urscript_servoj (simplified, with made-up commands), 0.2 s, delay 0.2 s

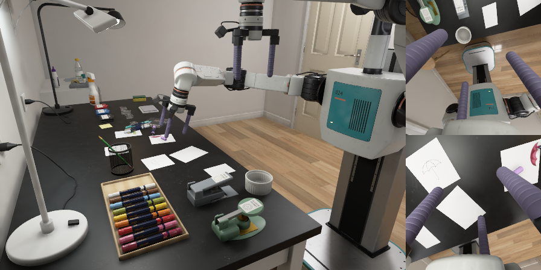R joints 94 52 96 84 39 114 -32, 723 -383 99, 22 -17 -96, 38 -89 25, 107. L joints 154 -9 32 59 31 -114 70, 591 -40 373, 0 0 -100, 0 -100 0, 116. Torso joints 543. Camera 1068 628 488, -41 -84 -36, -90 44 0
right: servoj([1.6442, 0.9149, 1.6681, 1.4663, 0.6729, 1.9851, -0.5503])
right: rq_move(19)
left: servoj([2.6794, -0.1588, 0.5600, 1.0368, 0.5398, -1.9938, 1.2197])
left: rq_move(0)
set_torso([0.543])

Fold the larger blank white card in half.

right: servoj([1.5786, 0.9289, 1.6399, 1.4082, 0.7698, 2.0223, -0.5591])
right: rq_move(0)
left: servoj([2.6803, -0.1578, 0.5597, 1.0387, 0.5389, -1.9928, 1.2187])
